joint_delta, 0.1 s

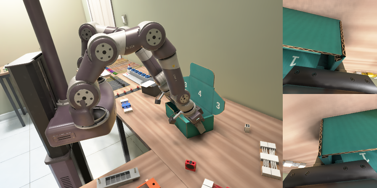R joints -5 36 36 93 -1 -11 -2, 510 -151 909, 42 4 -91, -14 99 -2, 15. L joints -21 18 73 61 -62 13 88, 493 65 910, 42 5 -91, -13 99 -1, 15. Torso joints 797. Base. Camera 172 -792 1461, 12 89 -44, 97 -20 -13

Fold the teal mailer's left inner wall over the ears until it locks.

R501504499497507505483490 L503524518466489499512497 T499 B500500500
